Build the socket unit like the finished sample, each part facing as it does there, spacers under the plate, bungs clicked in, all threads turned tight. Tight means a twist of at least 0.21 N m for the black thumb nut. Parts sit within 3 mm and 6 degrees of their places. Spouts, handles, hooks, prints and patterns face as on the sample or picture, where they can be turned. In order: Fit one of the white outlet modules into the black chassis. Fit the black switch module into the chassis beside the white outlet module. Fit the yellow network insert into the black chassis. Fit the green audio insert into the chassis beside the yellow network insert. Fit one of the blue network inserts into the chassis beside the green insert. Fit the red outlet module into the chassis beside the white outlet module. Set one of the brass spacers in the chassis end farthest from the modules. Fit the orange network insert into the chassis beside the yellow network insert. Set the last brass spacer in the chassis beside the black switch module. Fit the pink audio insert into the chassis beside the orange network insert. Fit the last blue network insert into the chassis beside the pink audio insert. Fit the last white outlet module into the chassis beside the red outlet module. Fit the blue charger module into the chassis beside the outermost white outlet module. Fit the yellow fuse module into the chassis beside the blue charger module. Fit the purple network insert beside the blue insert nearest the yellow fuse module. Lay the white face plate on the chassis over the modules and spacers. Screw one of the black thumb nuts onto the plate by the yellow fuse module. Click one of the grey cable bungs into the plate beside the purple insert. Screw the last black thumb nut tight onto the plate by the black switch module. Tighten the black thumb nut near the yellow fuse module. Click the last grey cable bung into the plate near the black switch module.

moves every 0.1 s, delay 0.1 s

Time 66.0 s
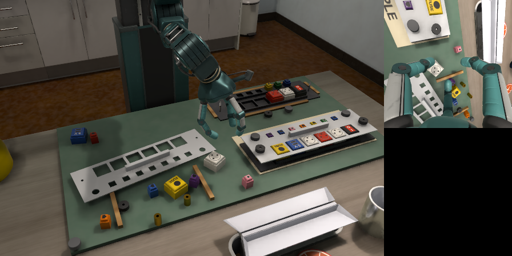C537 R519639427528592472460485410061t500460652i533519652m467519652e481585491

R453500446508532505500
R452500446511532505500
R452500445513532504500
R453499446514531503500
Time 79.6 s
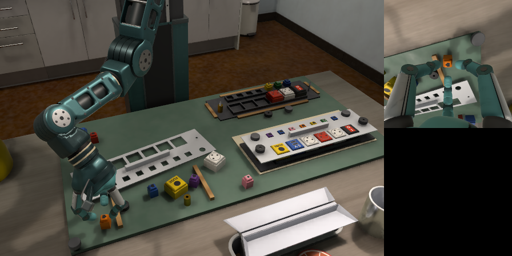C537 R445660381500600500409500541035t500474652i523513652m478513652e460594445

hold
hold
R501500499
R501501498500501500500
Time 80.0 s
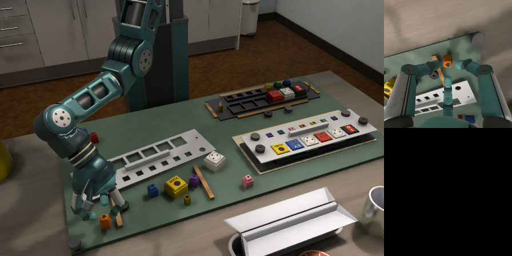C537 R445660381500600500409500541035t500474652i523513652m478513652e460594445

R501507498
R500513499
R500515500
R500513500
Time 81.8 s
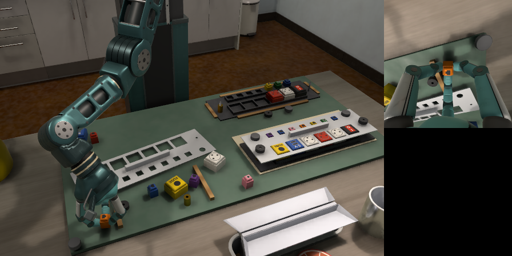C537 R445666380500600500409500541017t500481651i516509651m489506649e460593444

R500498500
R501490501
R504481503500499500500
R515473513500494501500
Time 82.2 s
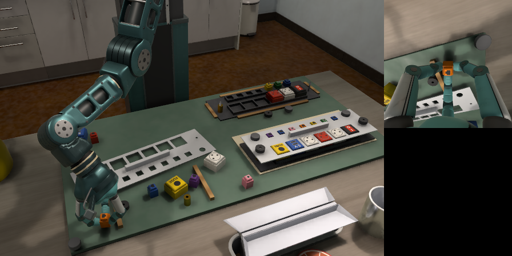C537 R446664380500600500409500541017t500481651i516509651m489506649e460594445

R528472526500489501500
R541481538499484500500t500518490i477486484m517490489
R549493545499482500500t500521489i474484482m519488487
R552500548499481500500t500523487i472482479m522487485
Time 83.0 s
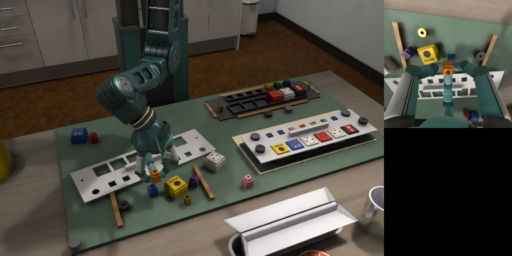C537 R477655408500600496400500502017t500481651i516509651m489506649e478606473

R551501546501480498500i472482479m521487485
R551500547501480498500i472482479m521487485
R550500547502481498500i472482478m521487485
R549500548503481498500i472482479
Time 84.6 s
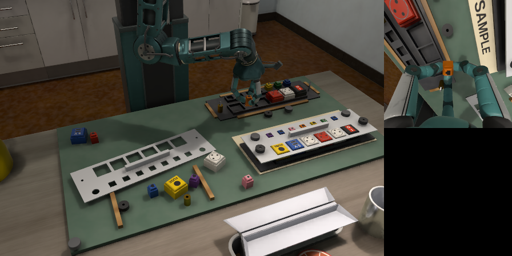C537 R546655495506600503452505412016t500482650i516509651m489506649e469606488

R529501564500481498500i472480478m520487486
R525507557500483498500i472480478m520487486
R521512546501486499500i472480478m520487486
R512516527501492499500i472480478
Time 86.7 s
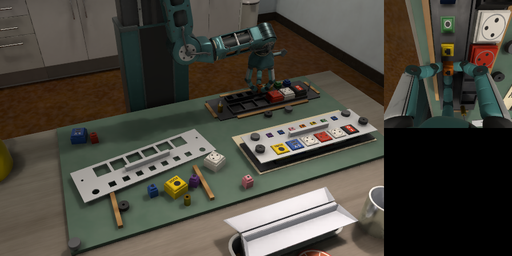C537 R560664527504600502484502401017t500481651i516509651m489507650e492607489

R499508499t501523486i474480479m518488488
Rt501524486i473479478m519487487
Ri473479478m519487487
Rt501523487i473479479m519488488
Ri473479479m518488488
R499506499t500518490i478484485m514490491
R499503499t500506497i492494496m505497497
R499499499t500499500i500500501m499500500
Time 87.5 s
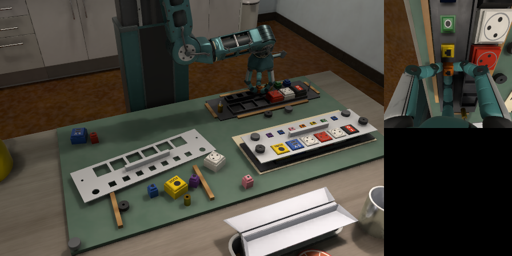C537 R560666527504600502484503401017t500482650i516509650m489506650e492607489

R500493499t500499500i501500500
R499486498500501500500t500499500i501501500m499501500
R498476489501506500500t500499499i501501499m498501500
R493471477501513500500t500495500i505503500m493504501
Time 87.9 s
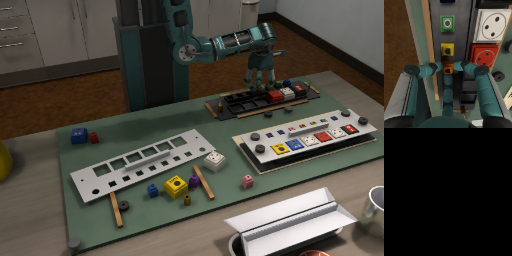C537 R560663526504600501483502401021t500479651i518510651m488507650e491607489

R486480458501522501500t500495501i505503501m490506502
R479492443500529501500t500495502i505503501m491505502
R475500434500533501500t500497501m494504501
R475500433500532501500i502501501m496502501
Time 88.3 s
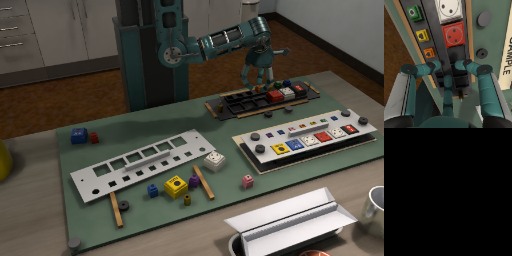C537 R555655511503600502457503410034t500474652i522513652m479512651e480607486

R474501433500531501500
R474501433500531501500t500499501
R473501433499530502500i501500500
R472501433499529502500t500499500
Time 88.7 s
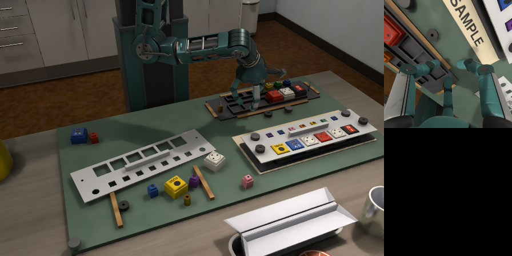C537 R544655484503600503422504437040t500472652i524514653m476514652e466606491

R470501434499529502500
R469501435499529501500
R468501435499529502500
R467501435499529502500
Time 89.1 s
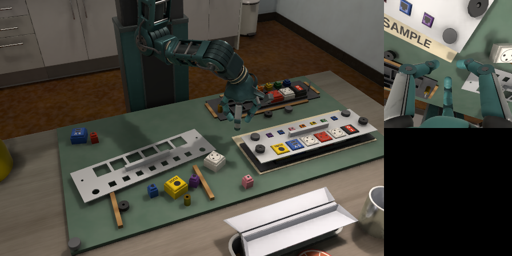C537 R532655458503600502404503473041t500471652i525514652m476514652e469605500

R466501436499529502500
R464501437499529502500
R463500437499530502500
R463500437498531502500
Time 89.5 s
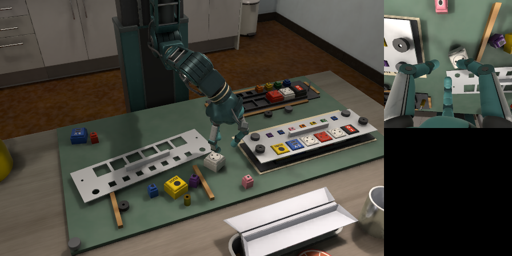C537 R518655433501600502401501514041t500471652i525514652m476514652e479607496

R462500437499532502500
R462502439499533501500
R466506445499530501500
R472511455499526501500
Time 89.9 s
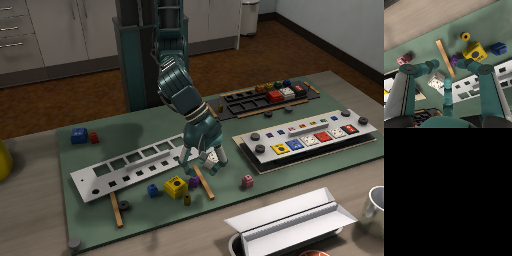C537 R502655408501600501417500555041t500471652i525514652m476514652e483607482

R482515473499517501500
R492517490
R498512499
hold
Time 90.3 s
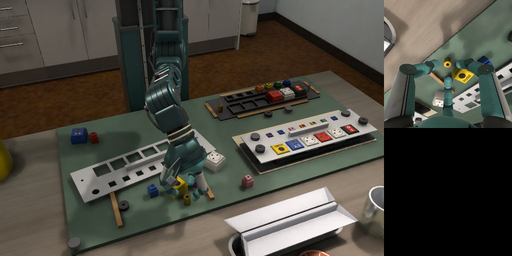C537 R494661396500600501433500574041t500471652i525514652m476514652e482607475

hold
hold
hold
R501505500t500505500i495497500m504497500
R501510500t500511500i490494500m509495500
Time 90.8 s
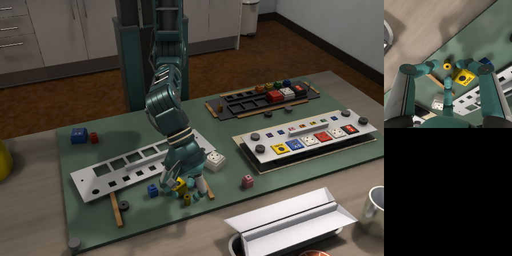C537 R494662396500600500433500574041t500471652i525514652m476514652e482607475

R501514500t500511500i490494500m510494500
R500513499t500511500i490494500m510494500
R500509500t500504499i494497498m506497498
Rt500501500i498499500m501499500
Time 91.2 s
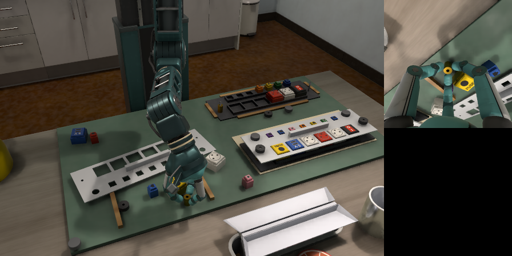C537 R494667396500600500433500574018t500483652i515509653m485509653e482607475

Rt500503499i495497498m505497498
Rt500510496i488493494m512493494
Rt500514493i483490489m518490489
Rt500511494i486492492m513492492
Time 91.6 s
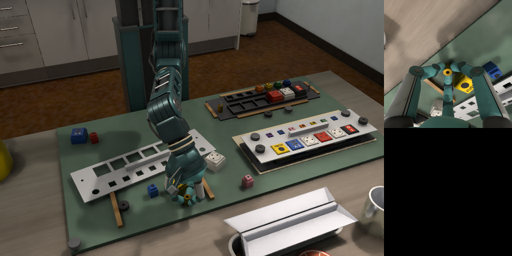C537 R494667396500600500433500574013t500485652i512507652m487507652e482607475

Rt500511495
Ri487492493
R500498500i487492493
R501490500
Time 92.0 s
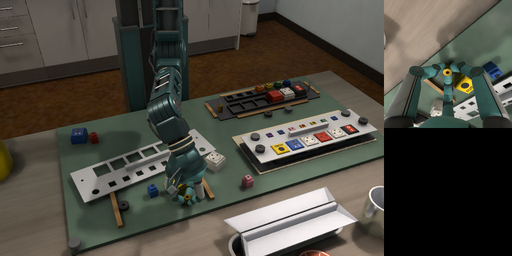C537 R494667396500600500433500574012t500485652i512507652m488507652e482607475

R502480502
R510466511500497500500
R519459523500493500500
R531467537500488500500t500512494i487491492m513492493
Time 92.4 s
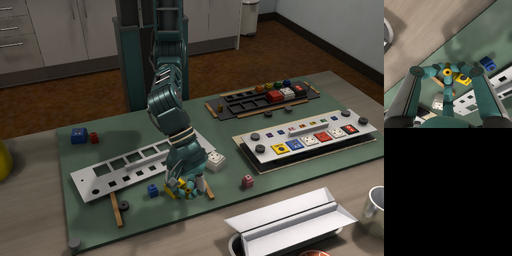C537 R496660398500600500432500573012t500485652i512507652m488507652e482607476

R539481547500484500500t500514493i485490490m515490491
R544493553501482500500t500515492i483489489m517489490
R545498554501481500500t500516492i482488488m517489489
R545500554501479500500i482489488m517489489
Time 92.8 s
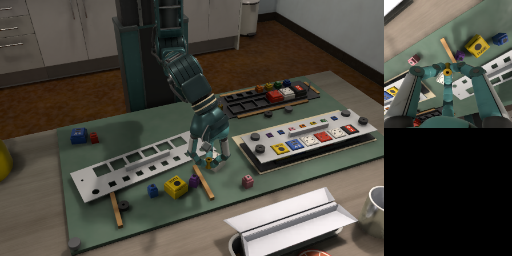C537 R513650418499600500417500555011t500485652i512507652m488507652e481607491

R545501553500478499500i482488489m517489489
R545501554500478499500t500516491i482488488m517489489
R545501554501478499500i483488488m517489489
R546500554501477499500i483488488m517489489
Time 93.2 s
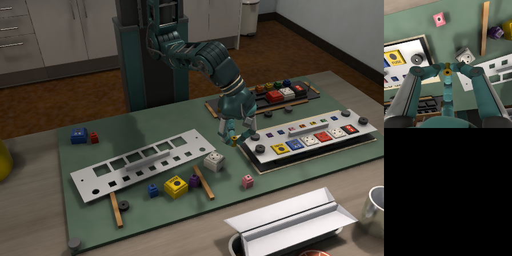C537 R529650436499600499405499532011t500485652i512507652m488507652e476607495

R546500554501477499500i483488489m517488489
R546501554501478499500i483488489m517488489
R546501554501479499500i483488489m517488489
R546500554501480499500i483488488m517488489
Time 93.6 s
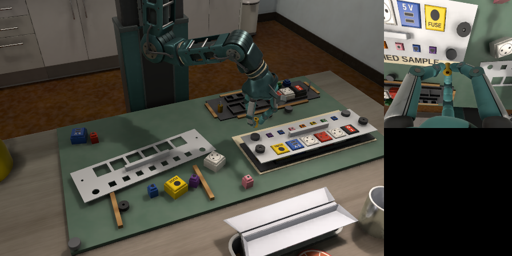C537 R547650458499600499400499500011t500485652i512507652m488507652e474607491

R547500555501481499500i483488488m517488489
R547500555501482499500i483488489m517488489
R546500554501482500500i483488489m517488489
R546500554501483500500i483488489m516488489
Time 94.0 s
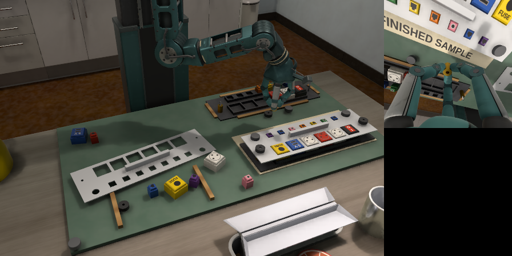C537 R566650480500600499404499474011t500485652i512507652m488507652e485607486

R546500554501484499500i483488489m516488489
R547500555501485499500i483488489m516488489
R547500555501486499500i483488488m516488489
R547500555501487499500i483488488m516488489
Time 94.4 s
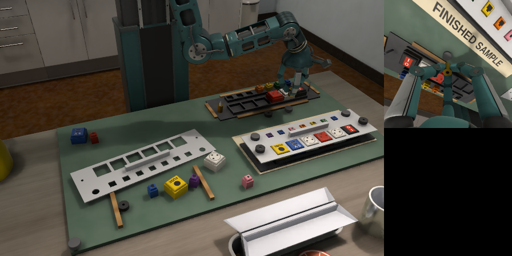C537 R584650501500600499412499453011t500485652i512507652m488507652e504604488

R546500554501487499500i483487488m516488489
R542501550501488499500i483487489m516488489
R537503543501490499500i483487489m516487489
R524508527500494499500i484487489m516487489
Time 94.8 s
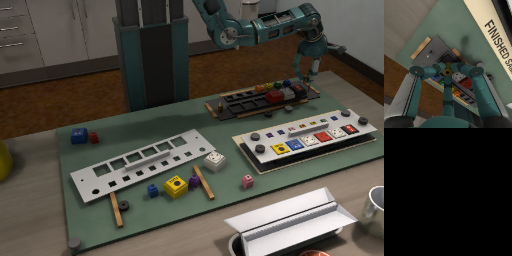C537 R602651523500600499422499438011t500485652i511507652m488507652e524596497

R512510513i483487488m516487489
R503509503i483487488m516487489
Rt500514493i486489491m513489492
Rt500511495i489490493m510490494
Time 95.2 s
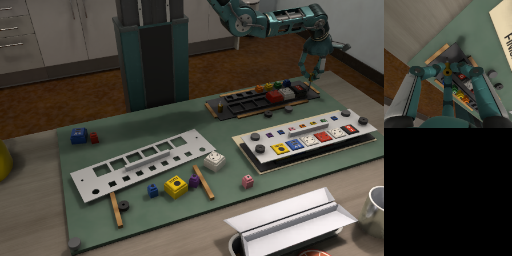C537 R609654530500600499425499434011t500485652i512507652m488507652e532590501

Rt500512494i489490493m510490493
Ri489490493m510490493
Ri489490493m510490493
Ri489490493m510490493
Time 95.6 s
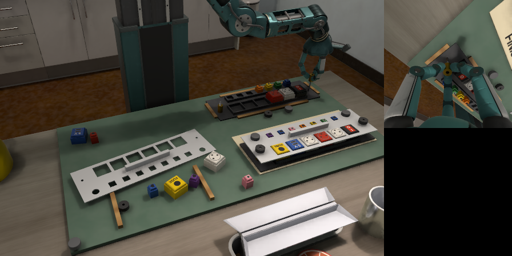C537 R609654530501600499425500434012t500485652i512507652m488507652e532590501

R500499500i489490493m510490493
Ri489490493m510490493
Ri489490493m510490493
R500500500i490490493m510490494
R500501500501499500500i490490493m510490494
R500503500i490490493m510490494
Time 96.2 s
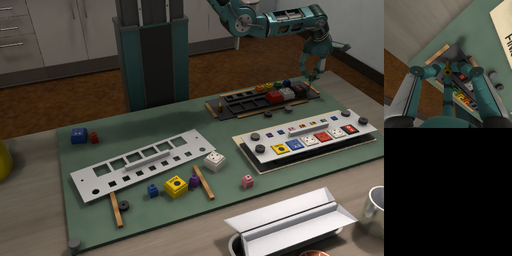C537 R609654530501600499425500434012t500485652i512507652m488507652e532590501

R500507500i490490493m510490493
R500511500i490490493m510490493
R499515500i490490493m510490493
R500517500i490490493m510490493
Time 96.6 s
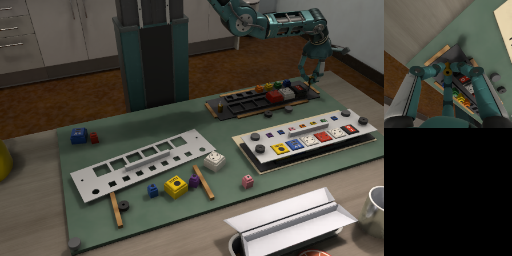C537 R609658530500600500426500433012t500485652i512507652m488507652e533589501

R500519500i490490493m510490493
R500516500i490490493m510490493
R500512500i490490493m510490493
R500506500500500500500i490490493m509490493
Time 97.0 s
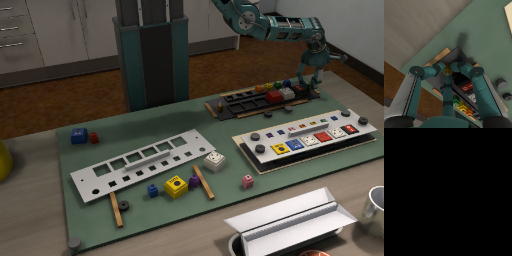C537 R609665530500600500426500433012t500485652i512507652m488507652e534588501

R500503500t500513493i490490493m509490493
Ri490490493m509490493
Ri490490493m510490494
Ri490490493m510490494
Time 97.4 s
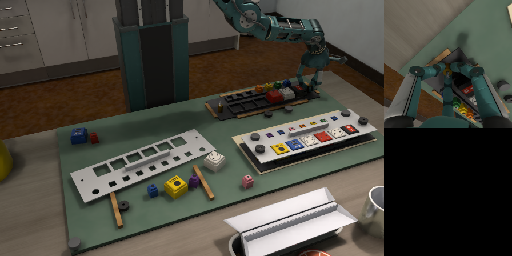C537 R609666530500600500426500433012t500485652i512507652m488507652e535587501

Rt500506497i495495497m505495497
Rt500499500i499500500m501500500
Ri501500500m499500500
Rt500499500i501501500m499501500
Rt500499500i502501500m498501500
Rt500498500i502501500m498501500
Rt500491500i508505500m492504500
Rt500486500i513507500m488507500
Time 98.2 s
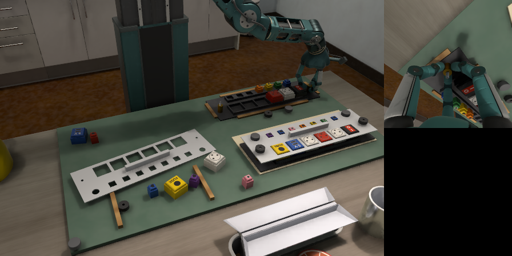C537 R609666530500600500426500433018t500482652i514508652m485508652e535587501

hold
Rt500494500
Rm497502500
hold
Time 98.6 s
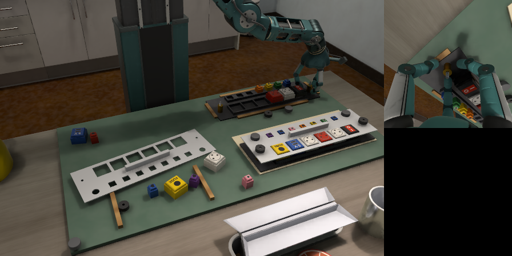C537 R609666530500600500426500433044t500469652i526515652m474515652e535587501

R500498500
R500496500
R499494500
R500492500
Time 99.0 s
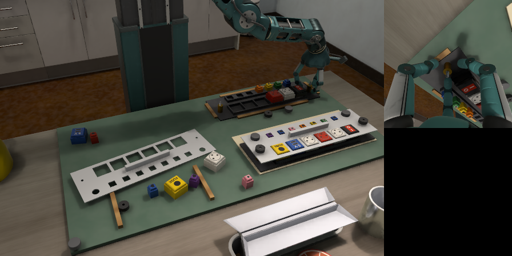C537 R609665530500600500426500433046t500469652i527516653m473515652e535587501

R500493500
hold
hold
hold
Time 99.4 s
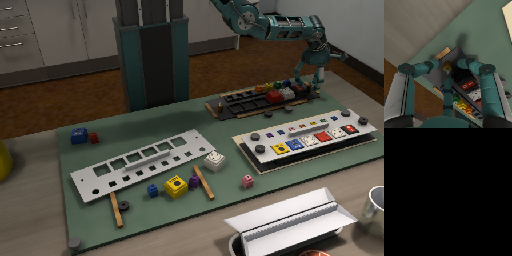C537 R609663530500600500426500433046t500469652i527516653m473515652e534588501

R500498500
R500492500e500492500
R499483500e500483500
R500475500e500476500
R499472500e499477500
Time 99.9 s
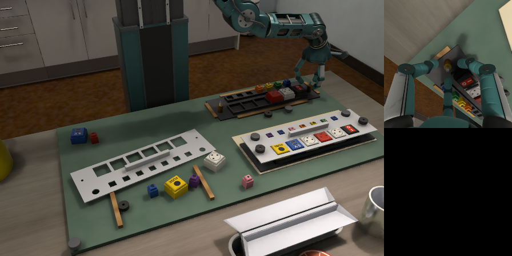C537 R609660530500600500426500433046t500469652i527516653m473515652e534585501

R500472500e499478500
R500475500e500478500
R500478500e500478500
R500479500e500478500
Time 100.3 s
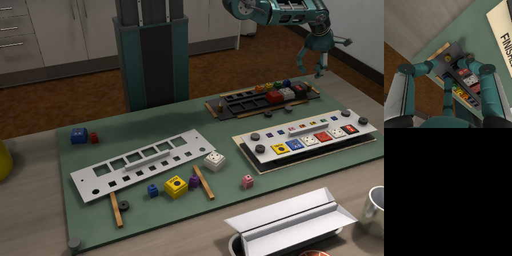C537 R609648530500600500426500433046t500469652i527516653m473515652e534576501

R500482500e501477501
R499489500e502480501
hold
hold
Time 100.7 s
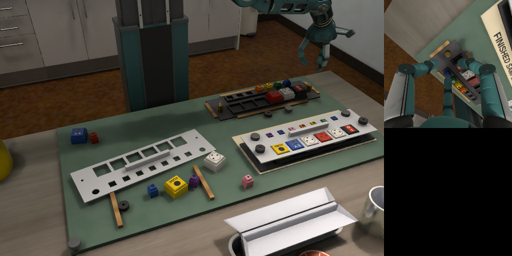C537 R609641530500600500426500433046t500469652i527516653m473515652e534567501

hold
hold
hold
R497497494500501500500
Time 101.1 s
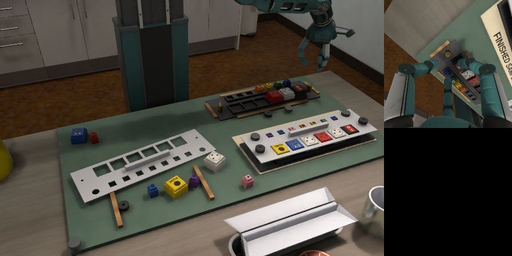C537 R609641530500600500426500433046t500469652i527516653m473515652e534566501

R492494487500503500500
R482495471500506500500
R474498457500508500500
R467500447500509500500
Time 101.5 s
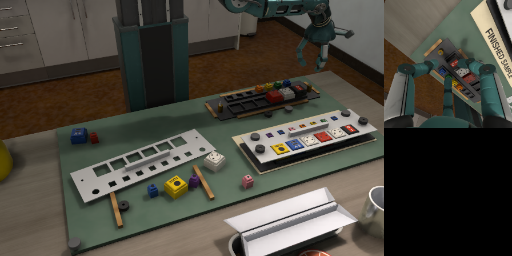C537 R604640523500600500422500437046t500469652i527516652m473515652e528571498

R465500444500510501500
R465500443500511501500
R466500443499511501500
R465501443499511500500
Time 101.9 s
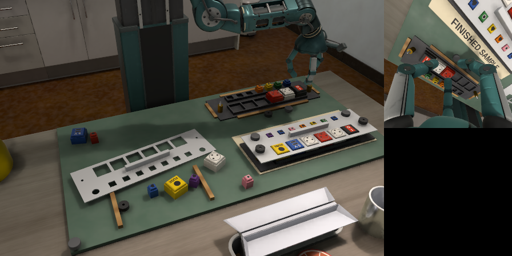C537 R590640500500600501414501449046t500469652i527516652m473516652e511581488

R465501443499510500500
R465501443499510501500
R465500443500511501500
R466500443500511501500
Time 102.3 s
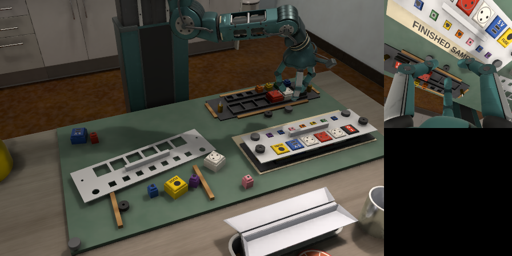C537 R575640477500600500407500462046t500469652i527516652m473516652e495584484

R466500443499511500500
R466500443499510501500
R465500443499510501500
R466500443499510501500
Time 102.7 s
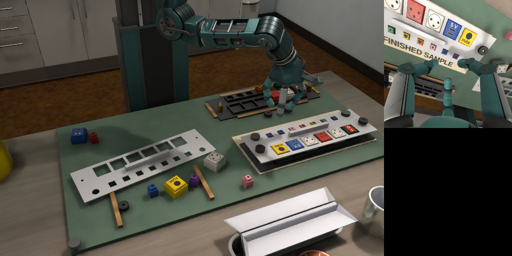C537 R561640454500600501403500477046t500469652i527516653m473516652e487585484

R466501443499511500500
R466502442499511500500
R466504442499511501500
R468513445500510501500
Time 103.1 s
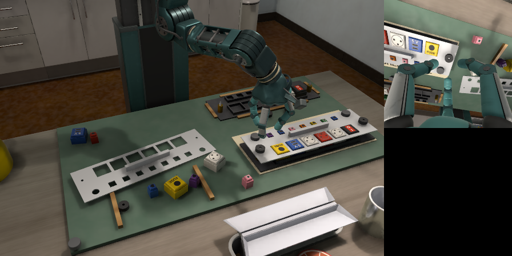C537 R546640431501600500400501492046t500469652i527516653m473516652e486585481

R471525450500509501500
R478537464499506501500
R487542478499504501500
R495535490
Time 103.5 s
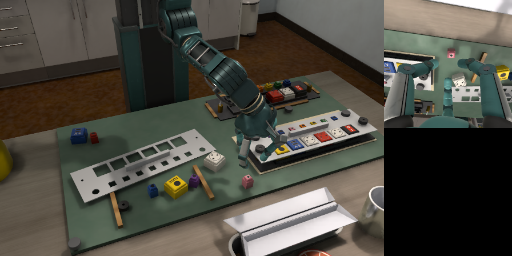C537 R535651413500600501400500503046t500469652i527516653m473516652e489584473

R499523496
R500511500
hold
hold
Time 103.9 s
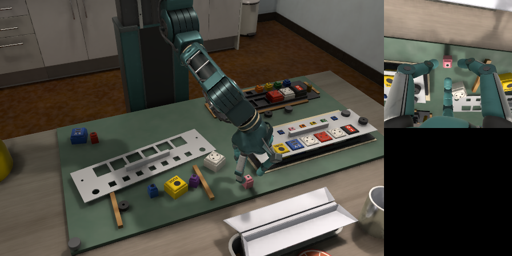C537 R534660412500600500400500504046t500469652i527516653m473516652e490584470

hold
hold
R501506500500501500500t500505500i495497500m504497500
R501512501500502500500t500511500i490494500m509495500
R501516500t500511500i490494500m510494500
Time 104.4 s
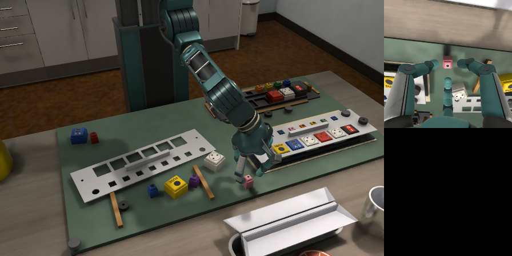C537 R535662412500600500400500506037t500474652i523513653m476514652e490583469

R500516500t500512500i489494500m510494500
R500510500t500502499i496498498m503498499
Rt500510495i486492492m512493493
R499502501t500519489i475486483m521488485
